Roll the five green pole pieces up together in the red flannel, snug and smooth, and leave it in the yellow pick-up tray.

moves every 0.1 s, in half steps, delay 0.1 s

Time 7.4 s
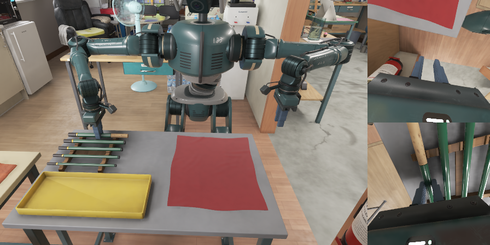C533 R414644442500600500497500400017e386571509 L590618428500600500506500600026e651564472

R519434497
R560442490
R603472487 L500500500
R626494484
R631504484
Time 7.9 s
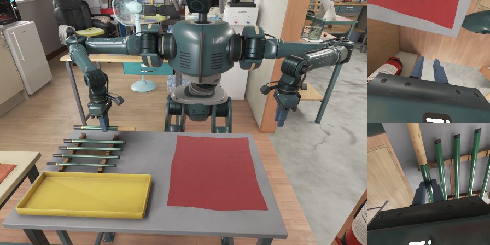C533 R426634441500600500496500400017e386568503 L590618428500600500506500600026e651564472

R632506486
R632506486
R633506485498502496500e563470366
R633508485e581474366
R633506485
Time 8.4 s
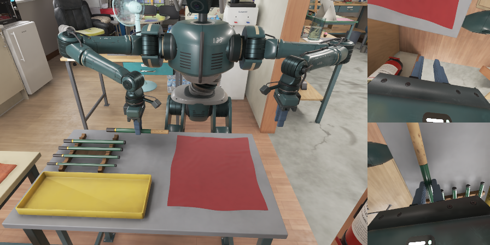C533 R460635437499600500496500400017e396558468 L590618428500600500506500600026e651564472

R633506485
R633508485
R632506484e617504416
R631506484499502498500e624504430
R631506484e624510443
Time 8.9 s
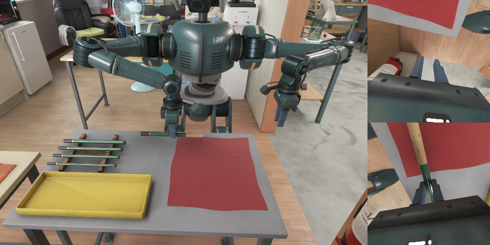C533 R494637433499600500496500400017e425556439 L590618428500600500506500600026e651564472

R627504486e619516457
R618504486e610516470
R597504488501502497500e590514482
R572504491
R538502495
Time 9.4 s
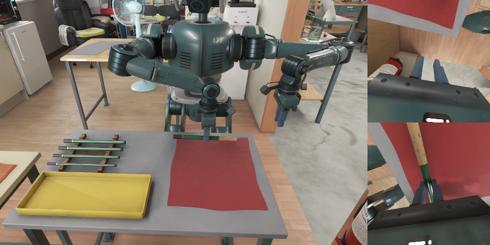C533 R525638430499600500494500400017e455560429 L590618428500600500506500600026e651564472

hold
hold
R499500498
R501504497
R500522496
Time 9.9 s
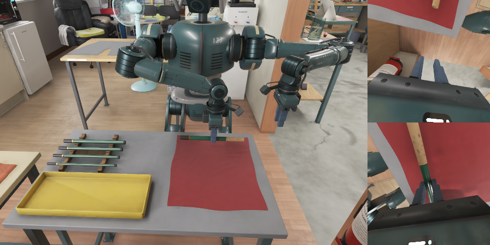C533 R530638429500600500494500400017e459561428 L590618428500600500506500600026e651564472

R498540492
R499546494
R501538497
R500522500
R500508500498500501510
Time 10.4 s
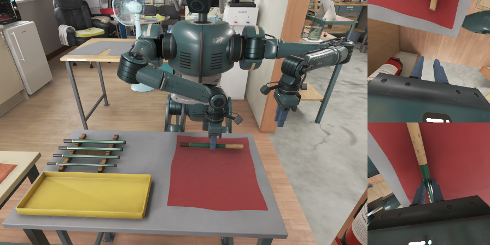C533 R530647428500600500494500400017e460566428 L590618428500600500506500600026e651564472

R500502500500500500506
hold
R500500500499500498500
R500500500
hold
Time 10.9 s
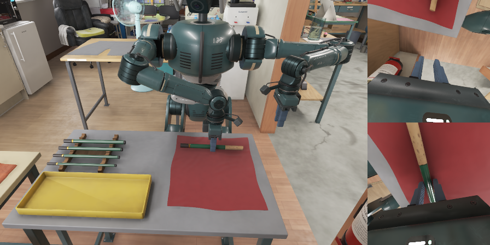C533 R530648428500600500494500400023e460566428 L590618428500600500506500600026e651564472

hold
R499460498
R490424498
R456416497
R417436494501500502511
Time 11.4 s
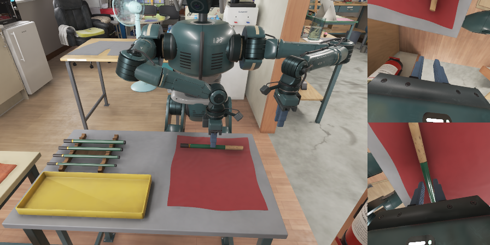C533 R529640428500600499494500400023e458562428 L590618428500600500506500600026e651564472

R386464490
R370490490
R364502491e374492551
R364502491500498500500e380492564
R364502491
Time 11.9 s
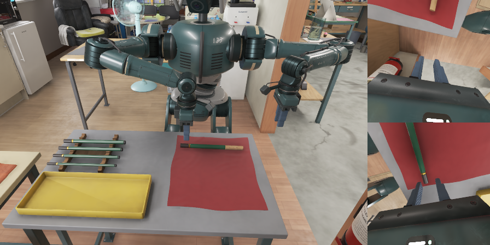C533 R500631426500600500494500400034e429555437 L590618428500600500506500600026e651564472

R364502491
R364502491
R364502491501500502500
R364502491e431508595
R363502490
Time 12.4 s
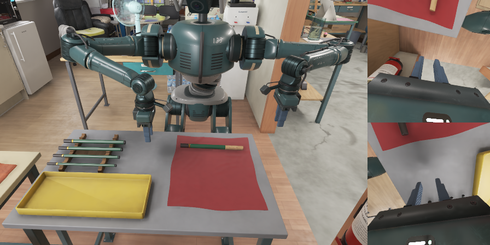C533 R464632424501600500495500400034e401558460 L590618428500600500506500600026e651564472

R363500490499498503500
R362502492
R367500492
R377500491
R401500493
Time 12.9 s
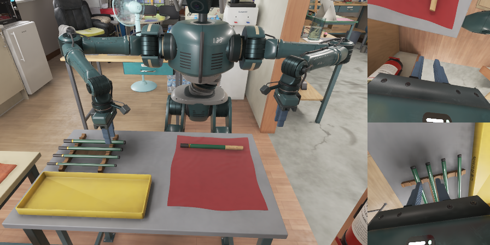C533 R429632422501600500496500400034e389562484 L590618428500600500506500600026e651564472

R427502496501498502500
R461500497
hold
hold
hold
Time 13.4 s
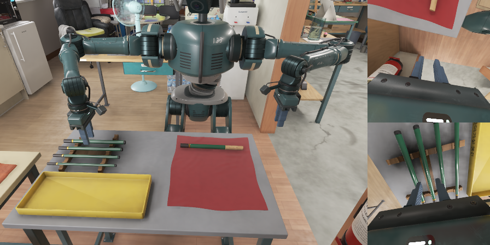C533 R413632421500600500497500400034e387564490 L590618428500600500506500600026e651564472

hold
R500524500
R498548501e504498489
R499556503e503498487
R500546500500500500475e502502490
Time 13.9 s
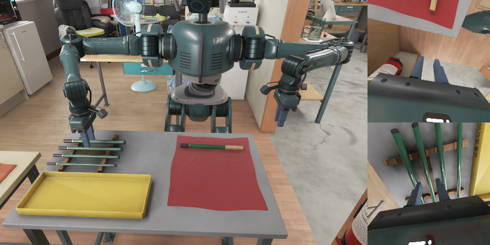C533 R413637421500600500497500400034e388564489 L590618428500600500506500600026e651564472

R501532502e501508493
R500516500
hold
hold
hold
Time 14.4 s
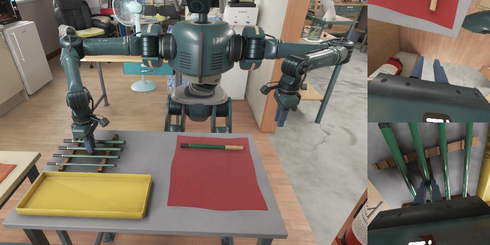C533 R413644421500600500497500400013e388565487 L590618428500600500506500600026e651564472

R500500500500500500496
R500500500500500500504
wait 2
R504464500
R520432499
R562442498
R602474499500502500500
R624496499e520480437
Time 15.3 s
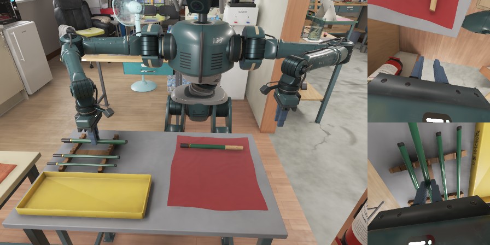C533 R421634421500600500496500400013e388564487 L590618428500600500506500600026e651564472

R631502500e530478421
R632506501e538480414
R632508501e547484410
R631506500e559490406
R631504500e569492405
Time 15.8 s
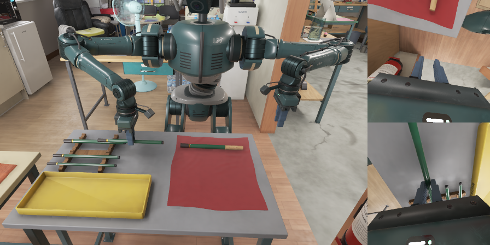C533 R455635421499600500496500400013e397559466 L590618428500600500506500600026e651564472

R631506500501502497500e580494409
R631506500
R630506501
R630504501
R631506502
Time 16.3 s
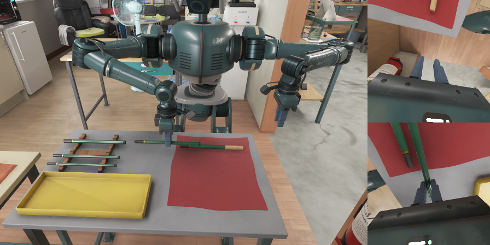C533 R490636421499600500495500400013e420558442 L590618428500600500506500600026e651564472

R630506501e615506448
R627506500499502498500
R618504500
R597504501
R570502501
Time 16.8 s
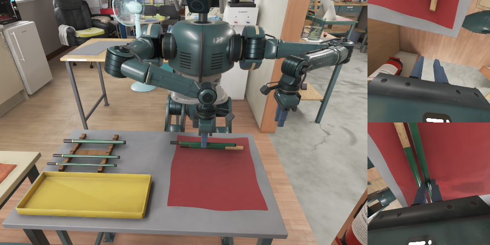C533 R523638421500600500494500400013e450561429 L590618428500600500506500600026e651564472

R538502499
hold
hold
hold
hold
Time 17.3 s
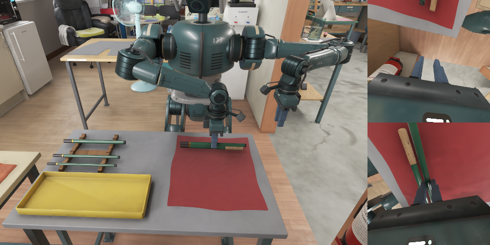C533 R529638421500600500494500400013e459562428 L590618428500600500506500600026e651564472

R500522500
R498542501
R499546503
R500536500
R500520500
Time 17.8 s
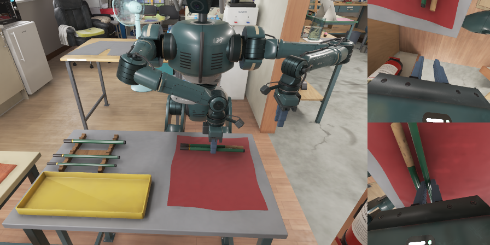C533 R529646421500600500494500400013e459566428 L590618428500600500506500600026e651564472

R500510500500500500510
R500502500500500500506
R500500500
hold
hold
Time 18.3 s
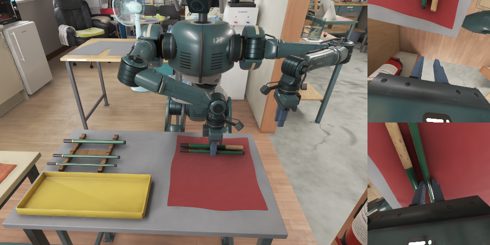C533 R529648421500600500494500400019e460568428 L590618428500600500506500600026e651564472

hold
R498460501
R491424500
R456418502
R416436506500500500517
R386464509e389464528
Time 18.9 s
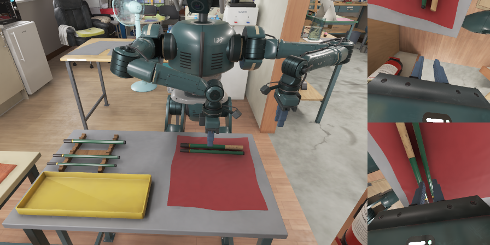C533 R523634421500600500494500400019e454561429 L590618428500600500506500600026e651564472

R372488512
R365502511501498502500
R365502511
R363502512
R363502512e391500587
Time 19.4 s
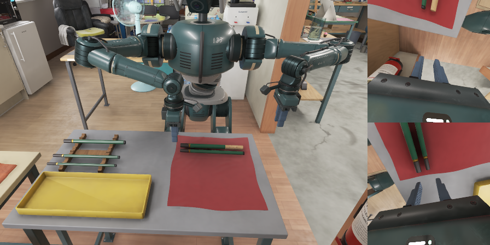C533 R489631425501600500495500400036e423556440 L590618428500600500506500600026e651564472

R363502512
R365502511501498502500
R365502511
R365502511
R363502512
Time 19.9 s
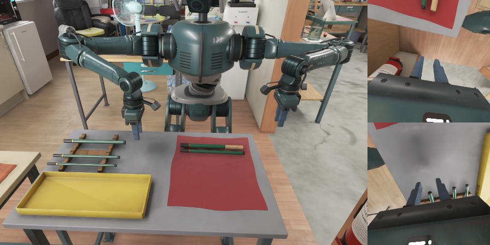C533 R454632428501600500496500400036e396559467 L590618428500600500506500600026e651564472

R363502512
R368500512
R376500510499498503500
R400500509
R428500507
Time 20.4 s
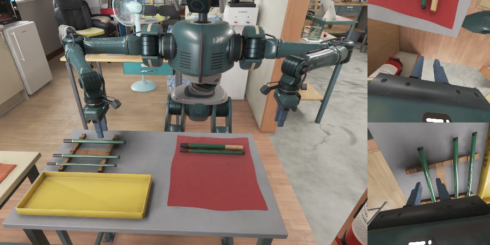C533 R420632431501600500496500400036e386566495 L590618428500600500506500600026e651564472

R461500502501500502500
hold
hold
hold
hold
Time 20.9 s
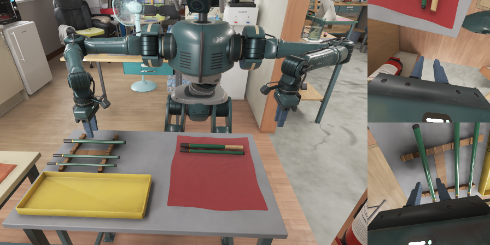C533 R413632432500600500497500400036e386567501 L590618428500600500506500600026e651564472

hold
R500524500
R501548502
R501556502
R500548500500500500474
R500532500
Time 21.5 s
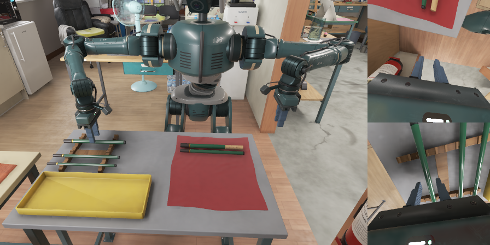C533 R413640432500600500497500400036e386568499 L590618428500600500506500600026e651564472

R500514500
R500504500
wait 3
R500500500500500500495
R500500500500500500504
hold
hold
R506464499
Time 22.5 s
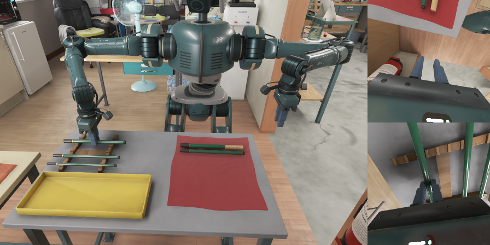C533 R413644432500600500497500400015e386568498 L590618428500600500506500600026e651564472

R518434496
R560442490e503480474 Le498500501
R603472483e508474436
R625494478500500500500e520470405
R631504480e527474397
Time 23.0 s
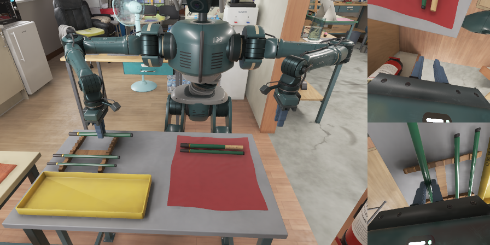C533 R425634430500600500497500400015e387565492 L590618428500600500506500600026e651564472

R631506480e538476392
R632506482499502498500e551480388
R632506482e563484388
R631506480e576490391
R631508480e587492397
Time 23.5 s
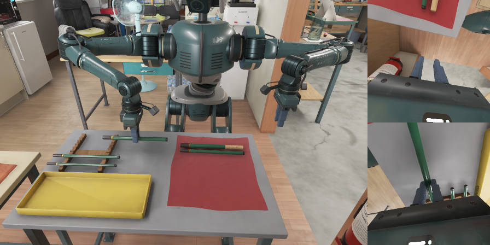C533 R459635425499600500496500400015e399559463 L590618428500600500506500600026e651564472

R631506480
R629506481501502497500
R629504481
R629506481
R629506481e617508447
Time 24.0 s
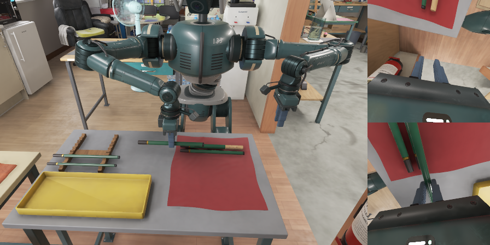C533 R493637419500600501495501400015e425559438 L590618428500600500506500600026e651565472

R624506481
R618504482497502499500
R596504486
R571502490
R537502493
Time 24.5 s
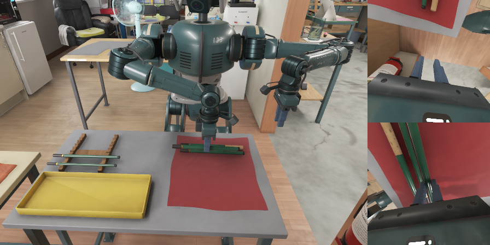C533 R524638415499600500494500400015e455562428 L590618428500600500506500600026e651564472

hold
hold
hold
hold
hold
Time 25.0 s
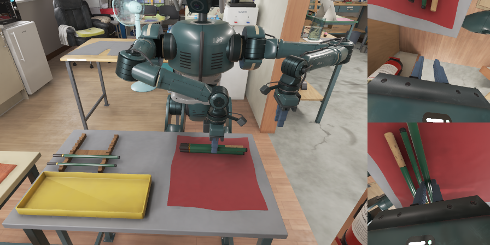C533 R529638414500600500494500400015e459563428 L590618428500600500506500600026e651564472

R500522500
R500542500
R500546500
R500536500
R500522500
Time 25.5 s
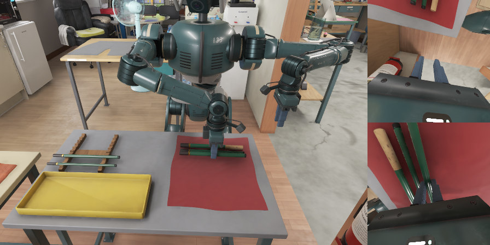C533 R529646414500600500494500400015e460567428 L590618428500600500506500600026e651564472

R500510500500500500510
R500502500500500500506
hold
hold
hold
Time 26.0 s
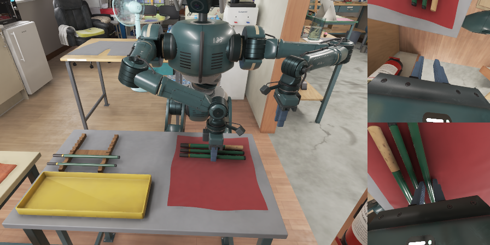C533 R529648414500600500494500400021e460569428 L590618428500600500506500600026e651564472

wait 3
R500494500
R500486500
R500480500
R501476502500500500540
R501476511500500500540
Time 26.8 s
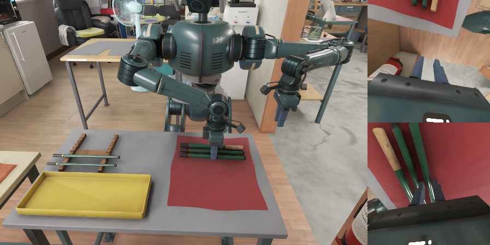C533 R529645414500600500494500400021e460567428 L590618428500600500506500600026e651564472

R502478521500500500540
R501486524500500500540
R501494524502500499540
R500500522502500499538
R502504517
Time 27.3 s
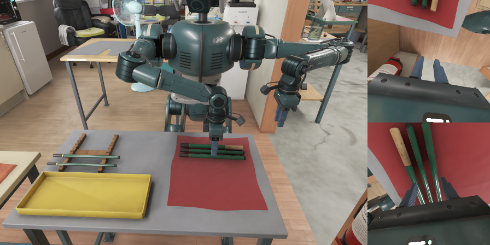C533 R529641419500600500494500400063e459564428 L590618428500600500506500600026e651564472

R501512511
R500522504
R500528500
R500528500500500500460
R500520500
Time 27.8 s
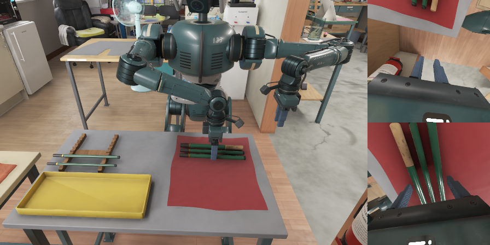C533 R529646421500600500494500400088e459567428 L590618428500600500506500600026e651564472

R500510500
hold
hold
hold
hold
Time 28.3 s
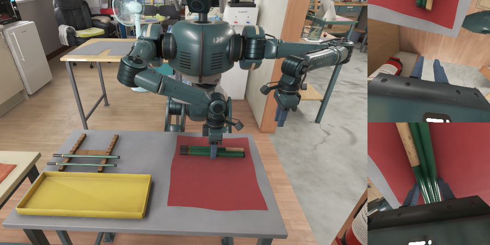C533 R529648421500600500494500400048e459568428 L590618428500600500506500600026e651564472

hold
hold
R500500500500500500506
hold
hold
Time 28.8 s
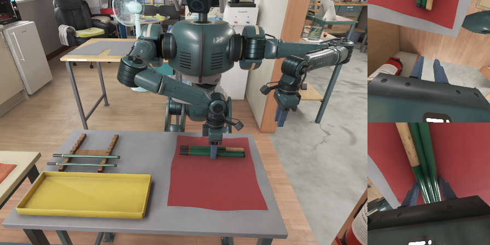C533 R529648421500600500494500400054e459568428 L590618428500600500506500600026e651564472

hold
R500478500
R497440499
R474420493e467448505
R433428486e435450512
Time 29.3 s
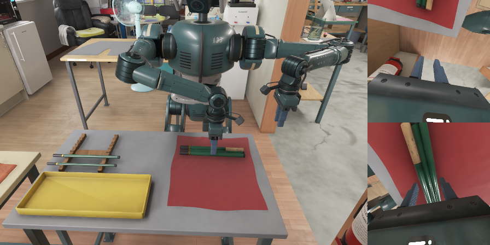C533 R528640421500600500494500400054e458565428 L590618428500600500506500600026e651564472

R396452480e402464522
R375480477
R367498474501498502476
R365504475
R364502473
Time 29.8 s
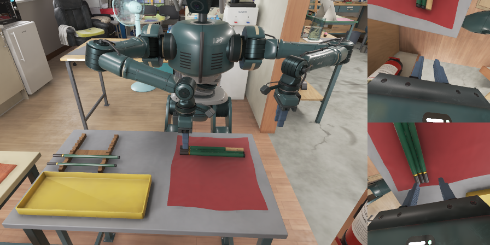C533 R499632416500600500495500400044e433557435 L590618428500600500506500600026e651564472

R364502473
R364502473e413498568
R365502475
R365500475
R365502475499498503500
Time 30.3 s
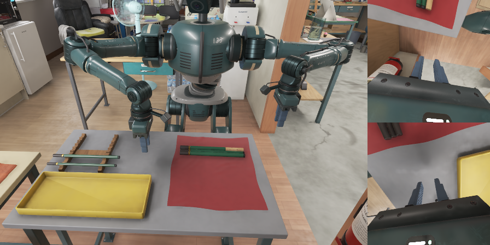C533 R464632409501600500495500400030e408558452 L590618428500600500506500600026e651564472

R365502475
R365502475e462506554
R368502476e471504545
R372500476e479506535
R387502480e486508525
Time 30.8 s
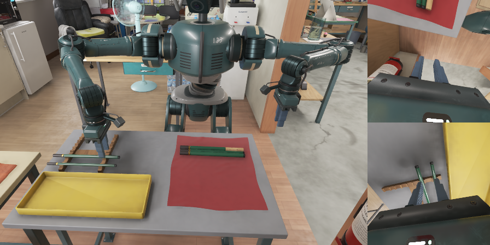C533 R428632403500600500495500400030e396561467 L590618428500600500506500600026e651564472

R412502484e493506512
R445500489
R475498495
R495498498
R500500500500498500500
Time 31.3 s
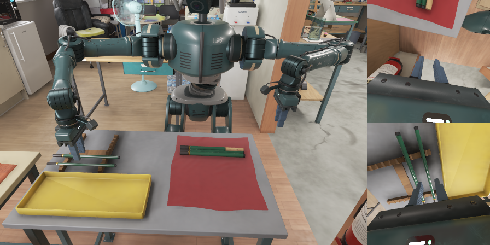C533 R412632400500600500496500400030e394562470 L590618428500600500506500600026e651564472

hold
hold
hold
R500524500
R498548501
R499558503
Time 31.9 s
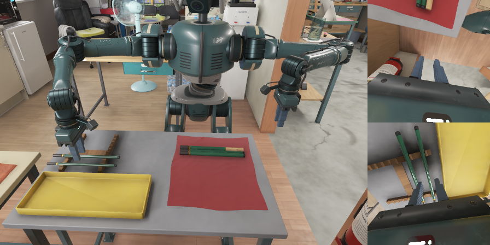C533 R412634400500600500496500400030e394563470 L590618428500600500506500600026e651564472

R499548503500502500477
R500530500
R502514499
R502504499
R500502500
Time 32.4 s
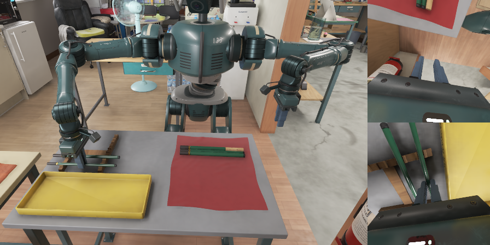C533 R412644400500600500495500400010e395566469 L590618428500600500506500600026e651564472

hold
R500502500500500500497
R500496500
R505466502
R519434502
R563442509
R604472516e510482484
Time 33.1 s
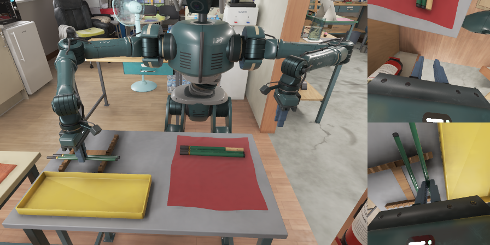C533 R415635400500600500495500400009e394564470 L590618428500600500506500600026e651564472

R626494520e517482471
R631500522e526486458
R632506524e533490450
R633506521
R631504522499502498500
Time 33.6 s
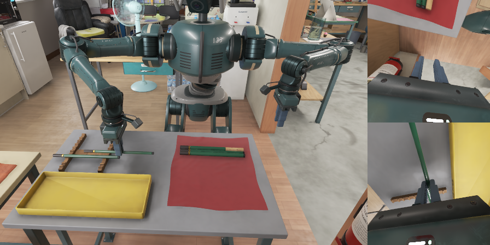C533 R448635406499600500496500400009e400560461 L590618428500600500506500600026e651564472

R631504522
R631506522
R631504522e578496432
R632504524e586498435
R631504522e595500440
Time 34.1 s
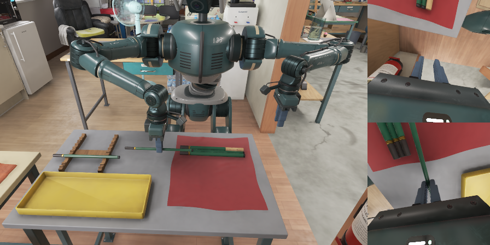C533 R482636412499600500495500400009e416560444 L590618428500600500506500600026e651564472

R631504522e600506446
R630504523501502497500e607506454
R627504522
R619504519
R597502517
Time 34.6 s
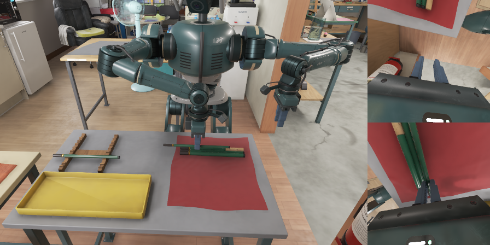C533 R517637417500600500494500400009e444561431 L590618428500600500506500600026e651564472

R571502514
R537502506
R512500501
hold
hold
